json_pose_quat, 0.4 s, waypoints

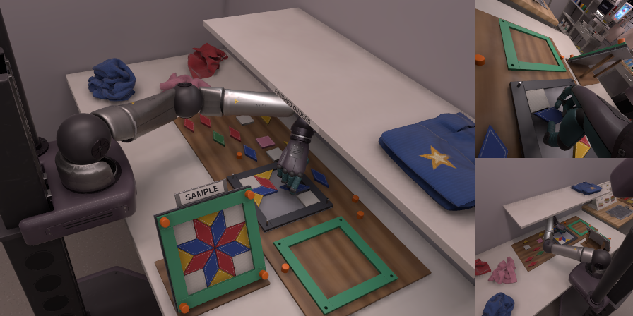R 583 -131 27, 1 -2 -100, -72 -69 1, 18, tips 17 24 107, 17 68 108, 6 45 64, -10 42 57, -22 41 52. Base. Camera -6 -810 851, 38 67 -64, 89 -45 7
{"arm": {"position": [0.583, -0.131, 0.027], "rotation": [0.008, 0.920, -0.391, 0.007], "gripper": 0.018, "thumb": [0.017, 0.024, 0.107], "index": [0.017, 0.068, 0.108], "middle": [0.006, 0.045, 0.064], "ring": [-0.010, 0.042, 0.057], "little": [-0.022, 0.041, 0.052]}, "base": [0.000, 0.000, 0.000]}

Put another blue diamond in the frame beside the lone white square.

{"arm": {"position": [0.583, -0.131, 0.020], "rotation": [0.008, 0.919, -0.394, 0.004], "gripper": 0.002, "thumb": [0.017, 0.028, 0.106], "index": [0.017, 0.064, 0.107], "ring": [-0.010, 0.041, 0.058], "little": [-0.021, 0.041, 0.052]}}
